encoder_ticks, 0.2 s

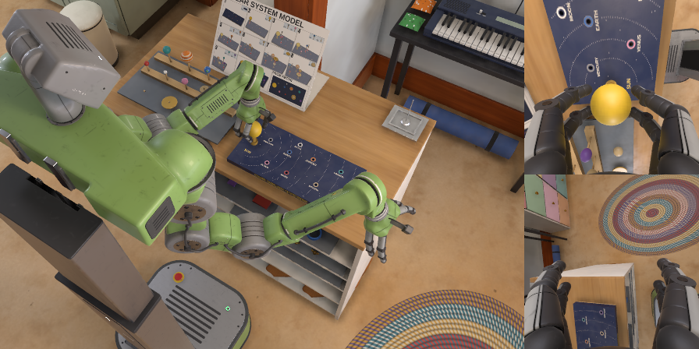R joints 52 -10 52 86 132 131 -93, 378 -574 1076, 26 -33 -91, -96 6 -29, 126, tips 18 -74 147, 18 74 147, -18 74 147, -18 -74 147. L joints -27 30 7 72 127 139 148, 540 -33 955, 0 0 -100, -99 11 0, 55, tips 19 35 146, 18 -36 146, -18 -35 147, -18 35 146. Torso joints 821. Base. Camera -235 -610 2260, 42 30 -85, 53 -85 -3
2636,1939,2642,3030,3553,3539,986,126,18,-74,147,18,74,147,-18,74,147,-18,-74,147,1745,2385,2123,2868,3494,3624,3727,55,19,35,146,18,-36,146,-18,-35,147,-18,35,146,821,0,0,2048

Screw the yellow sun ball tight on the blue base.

2636,1939,2642,3030,3553,3539,986,126,18,-74,147,18,74,147,-18,74,147,-18,-74,147,1745,2387,2114,2876,3492,3628,3855,56,19,35,146,18,-37,146,-18,-36,147,-18,35,146,821,0,0,2048
